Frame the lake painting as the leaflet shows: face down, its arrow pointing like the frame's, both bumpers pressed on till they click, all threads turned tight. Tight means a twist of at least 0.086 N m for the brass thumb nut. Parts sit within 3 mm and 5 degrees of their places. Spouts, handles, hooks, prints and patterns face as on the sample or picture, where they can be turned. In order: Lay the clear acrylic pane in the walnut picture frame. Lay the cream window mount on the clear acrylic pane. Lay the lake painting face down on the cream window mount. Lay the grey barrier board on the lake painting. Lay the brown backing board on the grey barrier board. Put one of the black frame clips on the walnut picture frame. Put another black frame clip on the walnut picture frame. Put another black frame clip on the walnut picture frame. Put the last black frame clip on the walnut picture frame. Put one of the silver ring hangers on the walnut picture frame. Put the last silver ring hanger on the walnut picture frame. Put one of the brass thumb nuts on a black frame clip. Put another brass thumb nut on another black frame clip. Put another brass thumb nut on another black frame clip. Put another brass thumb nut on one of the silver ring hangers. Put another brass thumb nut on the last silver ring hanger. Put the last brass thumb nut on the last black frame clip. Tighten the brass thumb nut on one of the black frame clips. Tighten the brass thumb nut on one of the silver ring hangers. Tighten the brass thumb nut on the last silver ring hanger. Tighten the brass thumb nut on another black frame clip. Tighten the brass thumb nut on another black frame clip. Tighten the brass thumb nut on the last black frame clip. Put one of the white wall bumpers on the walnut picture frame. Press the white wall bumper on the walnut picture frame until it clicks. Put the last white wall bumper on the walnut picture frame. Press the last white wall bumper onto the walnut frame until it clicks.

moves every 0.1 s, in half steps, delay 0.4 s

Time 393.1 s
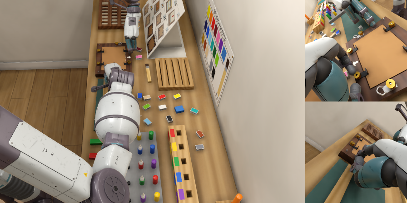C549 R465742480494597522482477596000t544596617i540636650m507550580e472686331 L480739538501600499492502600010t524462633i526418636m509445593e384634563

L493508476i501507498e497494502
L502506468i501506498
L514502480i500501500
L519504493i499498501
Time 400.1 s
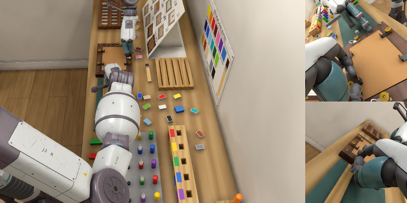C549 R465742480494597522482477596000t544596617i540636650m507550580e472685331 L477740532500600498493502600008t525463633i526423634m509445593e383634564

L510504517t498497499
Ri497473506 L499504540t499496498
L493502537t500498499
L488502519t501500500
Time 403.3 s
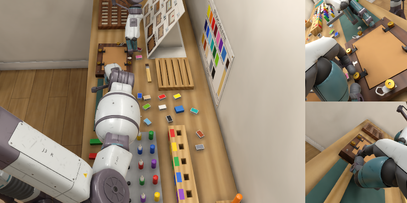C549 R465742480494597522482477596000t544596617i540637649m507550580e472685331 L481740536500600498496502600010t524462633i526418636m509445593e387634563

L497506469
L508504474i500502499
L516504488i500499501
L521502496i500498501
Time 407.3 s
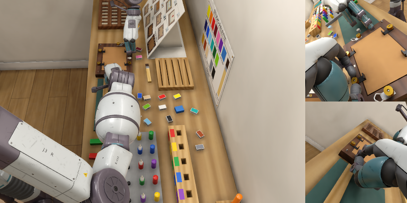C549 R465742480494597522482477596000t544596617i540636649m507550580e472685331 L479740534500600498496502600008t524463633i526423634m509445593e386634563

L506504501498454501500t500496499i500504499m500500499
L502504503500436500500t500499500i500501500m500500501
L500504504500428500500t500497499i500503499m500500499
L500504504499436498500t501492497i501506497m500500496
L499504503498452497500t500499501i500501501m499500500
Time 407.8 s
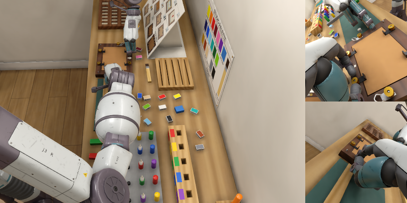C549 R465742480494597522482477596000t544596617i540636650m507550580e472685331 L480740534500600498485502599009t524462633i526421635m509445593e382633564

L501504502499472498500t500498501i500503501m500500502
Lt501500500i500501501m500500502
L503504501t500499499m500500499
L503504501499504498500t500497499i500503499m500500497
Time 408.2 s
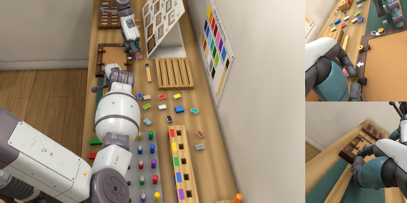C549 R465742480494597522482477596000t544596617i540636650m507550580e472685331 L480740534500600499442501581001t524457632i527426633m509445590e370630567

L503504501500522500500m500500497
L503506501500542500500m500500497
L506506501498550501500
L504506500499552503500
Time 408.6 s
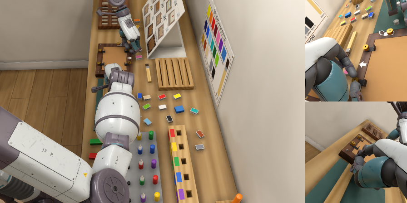C549 R465742480494597522482477596000t544596617i540636650m507550580e472685331 L480740534501600499435502576002t524458632i527426635m508445592e369630567

L504506500501552502500t500497499
L503504501501552502500
L503504501501552502500m500500499
L504506500501552502500i501503499e558502483
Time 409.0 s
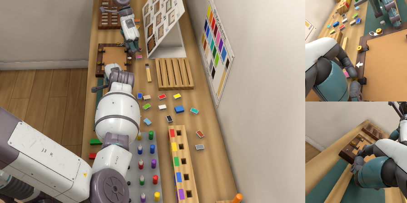C549 R465742480494597522482477596000t544596617i540636650m507550580e472685331 L480740534501600498461503592001t524457632i527427635m508445588e377633565

L504506500501552502500
L502506499501552502500
L502506499502552503500
L502506499502548503500
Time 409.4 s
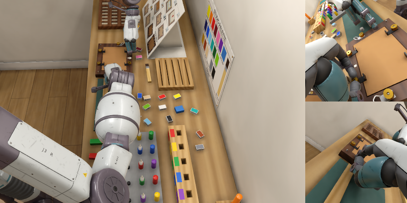C549 R465742480494597522482477596000t544596617i540636650m507550580e472685331 L480740534501600498499502600001t525457633i527427635m508445588e388635562

L504506500501530502500t499495498i500504498m500500499
hold
Ri497473507 L504506500501502502500t499494498i501505498m500500498
Lt499493498i501506497
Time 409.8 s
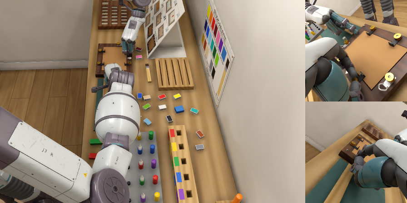C549 R465742480494597522482477596000t544596617i540636650m507550580e472685331 L479740533500600498537502593001t525458633i527427635m509445587e398636558

L504504502500500500500m500500498
Ri497473506 Lt499492497i501507496
L503504501
Lt500491497i502509496m500500498
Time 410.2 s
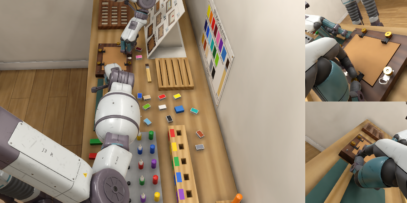C549 R465742480494597522482477596000t544596617i540636650m507550580e472685331 L479740533499600498545502589001t526458633i527427635m509445586e399636557

L502502503
Lt500490496i502510495
Ri497474506 L503504501
Li502511494m500499499
Lt500490495m500499498
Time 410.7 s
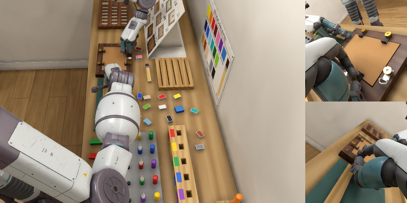C549 R465742480494597522482477596000t544596617i540636650m507550580e472685331 L479740533500600498545502589001t525457633i527427635m509445584e399636558

Lt500495498i501505497m500500499
L501504502t499500500i499500500m500501501
Lt500501500i500499500
hold
Lt500501500i500498500
Lt500502500i500498500
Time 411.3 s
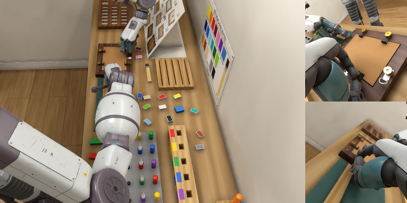C549 R465742480494597522482477596000t544596617i540636650m507550580e472685331 L479740534500600498545502589001t526457633i527426635m509445582e399636558

Ri496474506 Lt500505500i499495500
Lt500506500
Lt500504500m500500501
Lt499501500m500500505
L504504502500490500500m500500507
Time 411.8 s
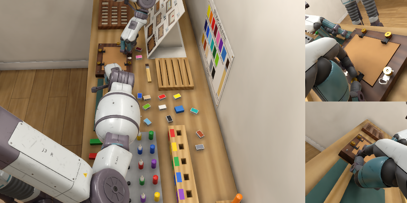C549 R465742480494597522482477596000t544596617i540636650m507550580e472685331 L479740533500600498545502589004t526459633i527424635m509446583e399636558

L506504501499476503500m500500507
Ri497474506 L503504501499462503500t499500500m500500505
L502502503500450500500m500500503
L501502506499448498500m500500502
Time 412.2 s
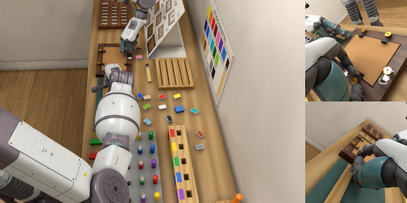C549 R465742480494597522482477596000t544596617i540636650m507550580e472685331 L479740533500600498544502590010t525463633i526420636m509446586e398636558

L500502504497456499500
Ri497475506 L496502498499472498500
L488504488499488498500
L492504486
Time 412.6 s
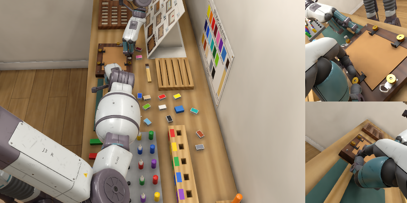C549 R465742480494597522482477596000t544596617i540636650m507550580e472685331 L480740533499600499515501599009t524463633i526420636m509446592e390635561

L505504492
L517504494t500498500
L523504495
L525504492t499496499
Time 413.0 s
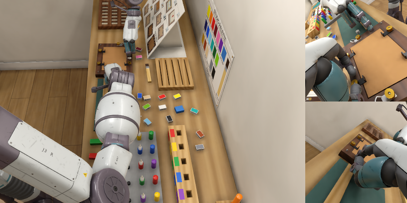C549 R465742480494597522482477596000t544596617i540636650m507550580e472685331 L478740532500600498497502600010t524464633i526420636m509446593e384635563

L521506489
L515508505t499494499
L504508533
L497506542t499494499
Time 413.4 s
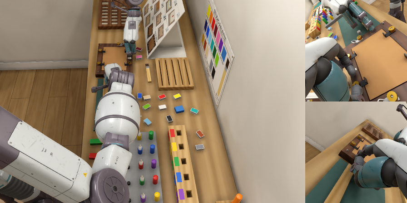C549 R465742480494597522482477596000t544596617i540636650m507550580e472685331 L481739531500600498497502600013t525466634i526420636m509446593e387635562

Ri497475506 L491502527t500500499
L487504510t500502500
L484504505i500502499
L484506505
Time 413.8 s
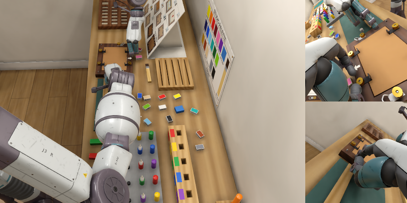C549 R465742480494597522482477596000t544596617i540636649m507550580e472685331 L483740534500600498498502600008t524461633i526420636m509446593e388636561

Ri496474506 L484508505i501504499
L487506494
L492506475i501505499
Ri497474506 L503504470
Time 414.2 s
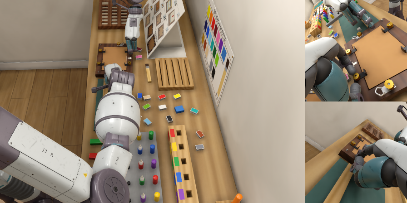C549 R465742480494597522482477596000t544596617i540637649m507550580e472685331 L480739536500600498497502600010t524462633i526418636m509446593e386635562

L515504482i499500500
L522502494i499498500
L526504496
L526504496i500499500
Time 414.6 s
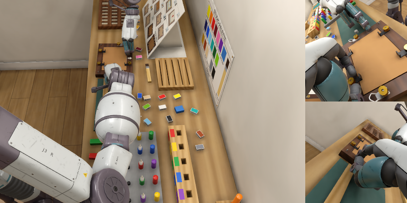C549 R465742480494597522482477596000t544596617i540636649m507550580e472685331 L477740532500600498497502600008t524463633i527422635m509446593e384635563

Ri498475506 L522504494t497498499
L514504508t497497499e514496496
L505506535
L497506542
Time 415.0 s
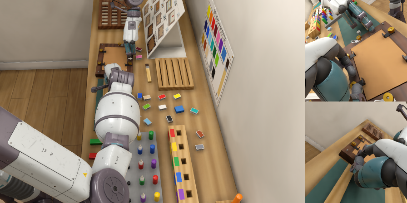C549 R465742480494597522482477596000t544596617i539635649m507550580e472685331 L481740531500600498497502600011t526464634i526421635m509446593e387636562

Ri497475507 L490504525t501500500
L487504513
Ri497475507 L484506508
L483508506i501504499
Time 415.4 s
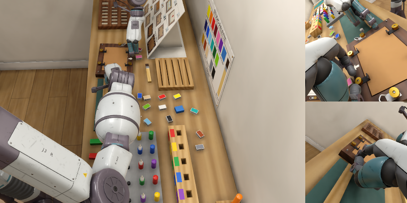C549 R465742480494597522482477596000t544596617i540636649m507550580e472685331 L483740534500600498498502600009t523462633i526420635m509446593e389635561

L482508509i501505499
L492508502i501506499
L506506491
L512506488i501507498
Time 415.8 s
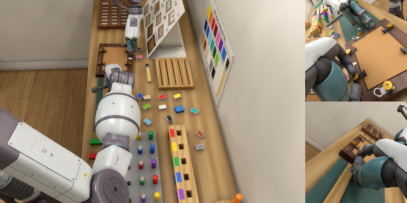C549 R465742480494597522482477596000t544596617i541637649m507550580e472685331 L480739535500600498497502600010t524462633i526418636m509446593e386635562

Ri497474506 L509504495
hold
Li499500500
Lt500502500i500501500
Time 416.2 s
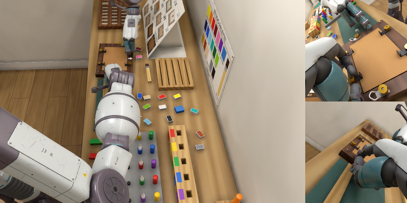C549 R465742480494597522482477596000t544596617i540636650m507550580e472685331 L479740534500600498498502600008t524463633i526422635m509446593e386635562

L504504500500486500500t500498500i500500501
L509506499500464500500t500499500i500501500
L507506500498446501500t501496499i501503499m500500497
Ri496475506 L504504502498432501500t500499500i500499500m500500501
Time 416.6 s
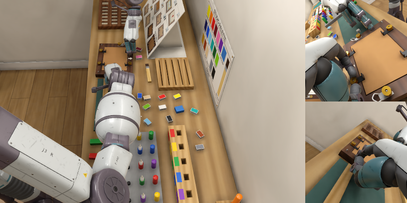C549 R465742480494597522482477596000t544596617i540636650m507550580e472685331 L480740534500600498498502600007t524462633i526424635m509446593e386635562

L500502504499434498500m500500501
L499502503499446498500i499499501
L501504502499464498500t500497501i500504501
Lt500495500
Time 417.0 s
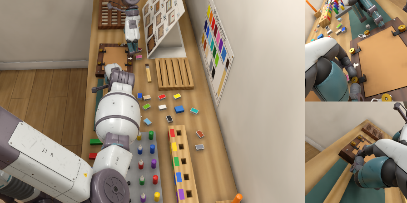C549 R465742480494597522482477596000t544596617i540636650m507550580e472685331 L481740533500600498468501595005t524461633i527425635m509446591e378633565

Lt500495500i501505500
L502504503t500500499i500501499
Ri497475506 Lt501495497i501506496m500500498
Lt501489495i502511494m500501496
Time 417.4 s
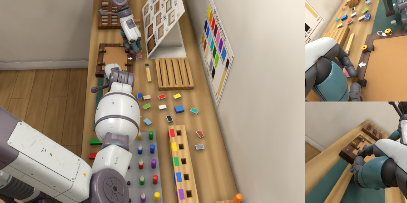C549 R465742480494597522482477596000t544596617i539636650m507550580e472685331 L481740533501600499437502578003t524460633i527426636m509446593e371631567

Lt502486493i503514492
Ri498476506 Li503513493m500500496
L501504502500514500500t502486494m500500496
L503504501500534500500i502514493m500500496
L502504499500548500500m500500496
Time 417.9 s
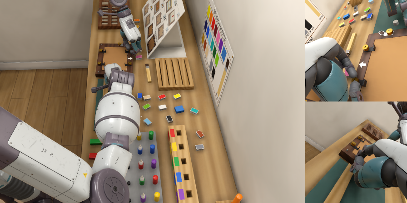C549 R465742480494597522482477596000t544596617i540636650m507550580e472685331 L481740533501600498438502578000t524457633i527428635m509446590e371631567

L502504499499552503500m500500496e549510489
L503506501499552503500
L502506499501552502500m500500496
L502506499501552502500
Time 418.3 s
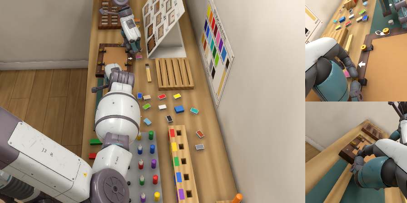C549 R465742480494597522482477596000t544596617i540636650m507550580e472685331 L481740533501600498451502587000t525457633i527428635m509446586e375633566

L502506499501552502500
L502506499501552502500t501486493m500498498
L502506499501552502500
L500506500501552502500
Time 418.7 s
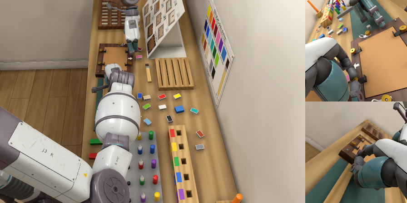C549 R465742480494597522482477596000t544596617i540636650m507550580e472685331 L481740533501600498488502599000t525457633i527428635m509446581e386635562

L500506500501552502500
L501506502501540502500
Ri497476505
L501506502
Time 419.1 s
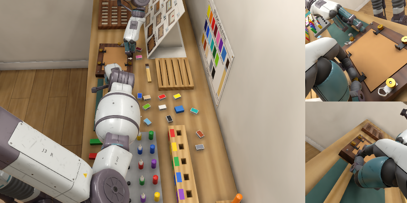C549 R465742480494597522482477596000t544596617i540636650m507550580e472685331 L481740532500600498527502596001t527458633i527428636m509444579e396637558

hold
Ri497475506 L502502503500500500500
Ri497474506
Lt498486493
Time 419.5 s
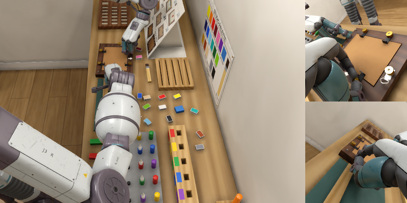C549 R465742480494597522482477596000t544596617i540636649m507550580e472685331 L481740532499600498548502588001t527457633i527428636m509444579e401637556

hold
Ri496473507 L501504502
Lt499493497i502508496
Lt500499500i500501500
Ri497474507 Lt501501500i500499500
hold
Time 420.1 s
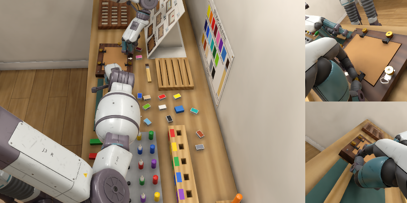C549 R465742480494597522482477596000t544596617i540636649m507550580e472685331 L481740532499600498547502588000t526457633i527428636m509444579e401637557

Lt500502500i500499500
Li500499500
Lt500504500i499496500
Lt500504500
hold
Lt499500500m500501505
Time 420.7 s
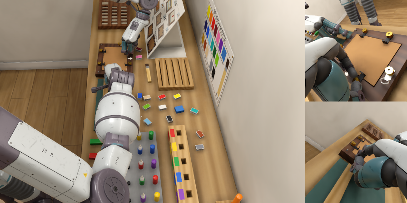C549 R465742480494597522482477596000t544596617i540636650m507550580e472685331 L481740532499600498548502588003t527459633i527426636m509444579e401637556

L502504503500492500500t498499500i500500499m500500507
L502504503500474500500m500500507
L500504504500454500500m500500508
L500506504498432501500m500500506
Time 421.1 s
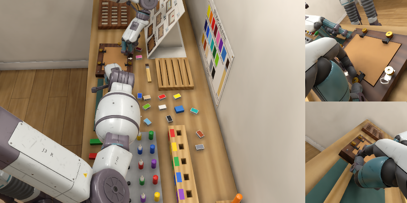C549 R465742480494597522482477596000t544596617i540636650m507550580e472685331 L481740532499600498548502588008t527462633i526423636m509445579e401637557

L501504506498418501500m500501506
L501502506499414498500m500500502
L501502506498416497500m500500502
L500502504498422497500m500500501
